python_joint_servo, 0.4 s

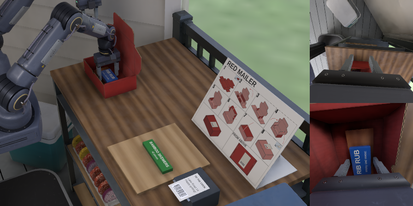R joints -26 60 -4 76 -19 54 -54, 526 15 892, 0 0 -100, -100 -2 0, 72. L joints -38 54 -75 73 -146 -78 62, 549 258 1054, 0 0 -100, 100 0 0, 48. Torso joints 547. Base. Camera -73 -1542 2043, 37 69 -62, 88 -47 1
right.servo_j([-0.462, 1.048, -0.064, 1.330, -0.325, 0.936, -0.946])
right.gripper.move(0.072)
left.servo_j([-0.655, 0.940, -1.309, 1.280, -2.550, -1.368, 1.076])
left.gripper.move(0.048)
torso.move(0.547)
base.move(0.000, 0.000, 0.000)

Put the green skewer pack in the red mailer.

right.servo_j([-0.462, 1.040, -0.064, 1.336, -0.326, 0.939, -0.947])
